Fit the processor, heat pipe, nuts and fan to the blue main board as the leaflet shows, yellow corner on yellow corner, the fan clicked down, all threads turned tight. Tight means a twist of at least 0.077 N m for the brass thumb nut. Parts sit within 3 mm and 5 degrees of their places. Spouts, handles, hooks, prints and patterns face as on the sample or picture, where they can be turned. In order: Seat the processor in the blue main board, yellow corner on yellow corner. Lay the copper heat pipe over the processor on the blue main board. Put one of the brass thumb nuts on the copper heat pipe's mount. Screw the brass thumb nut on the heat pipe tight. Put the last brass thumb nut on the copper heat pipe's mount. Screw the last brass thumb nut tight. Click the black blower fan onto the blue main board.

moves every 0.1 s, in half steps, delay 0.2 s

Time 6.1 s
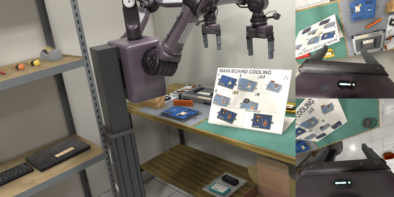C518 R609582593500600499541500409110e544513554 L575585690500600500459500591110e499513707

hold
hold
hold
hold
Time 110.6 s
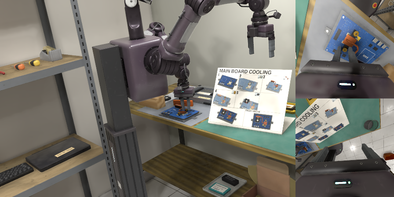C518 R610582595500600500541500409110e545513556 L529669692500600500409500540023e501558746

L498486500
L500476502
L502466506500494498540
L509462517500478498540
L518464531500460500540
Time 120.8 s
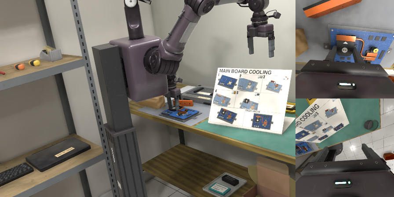C518 R610582595500600500541500409110e545513556 L512672708500600501564500423051e470570759

L498516500
L498518500
L498520500
L498524500
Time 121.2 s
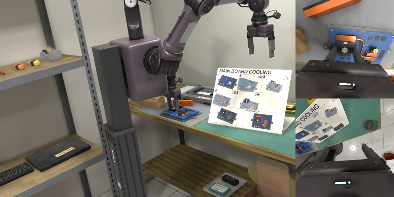C518 R610582595500600500541500409110e545513556 L512672708500600500564500423051e470570759

L498528500
L498530500
hold
hold
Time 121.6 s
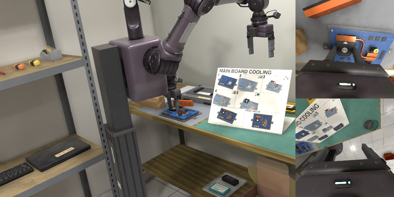C518 R610582595500600500541500409110e545513557 L512672708500600501564501423051e470570759

hold
L498524500
L498518500
L498512500
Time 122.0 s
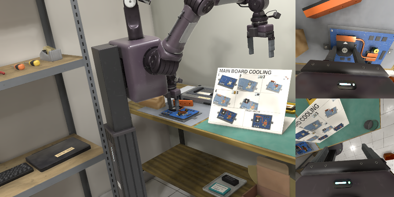C518 R610582595500600500541500409110e545513557 L512672708500600501564501423051e470571759

L498506500
L498500500
L498498500
L498496500
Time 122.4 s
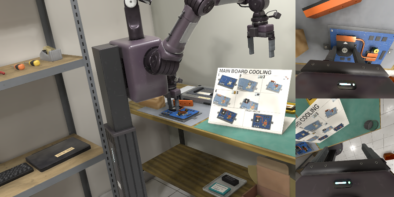C518 R610582596500600500541500409110e545513557 L512672708500600501564500423051e470571759

hold
hold
L498498500500500500500
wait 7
L498498500500500500510
L498498500500500500509
hold
hold
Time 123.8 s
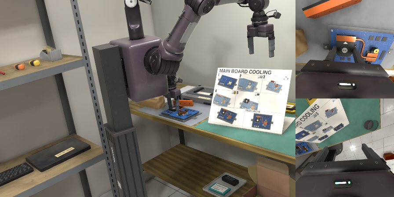C518 R610582596500600500541500409110e545513556 L512672708500600501564500423051e470571759

hold
hold
hold
hold
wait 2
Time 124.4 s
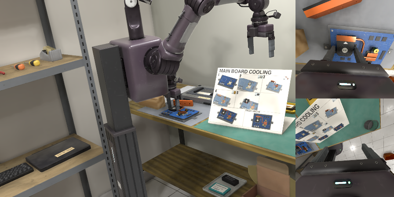C518 R610582596500600500541500409110e545513556 L512672708500600501564500423060e470571759

L498490500
L496474498498500500500
L494454496
L492440493500500500540
L485438487500500500540
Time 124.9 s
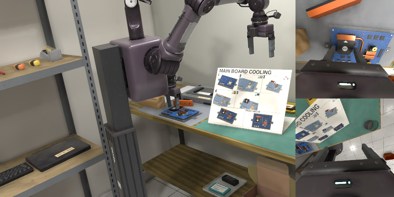C518 R610582596500600500541500409110e545513556 L512665708501600500564500423060e467569759

L479444481500500502540
L479454483500500502540e490520501
L487474491500500500540e486542503
Le492532501
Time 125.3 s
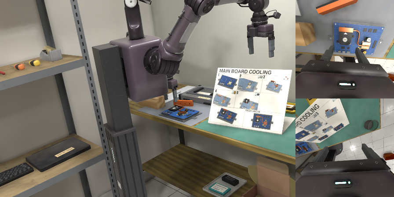C518 R610582595500600500541500409110e545513556 L508654705500600500564500423085e464568760

hold
hold
hold
hold
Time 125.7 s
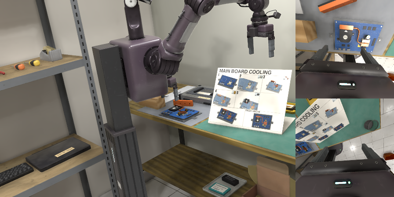C518 R610582596500600500541500409110e545513556 L508654705500600500564500423110e462572760

hold
hold
hold
hold
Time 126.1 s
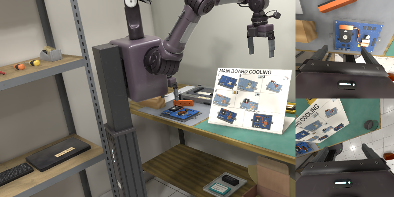C518 R610582596500600500541500409110e545513556 L508654705500600500564500423110e463572760

hold
hold
hold
hold
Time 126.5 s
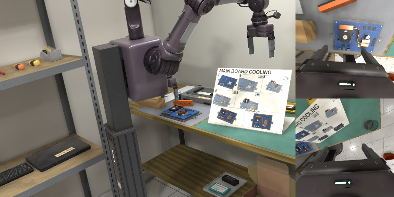C518 R610582596500600500541500409110e545513556 L508654705500600500564500423110e463572760

done
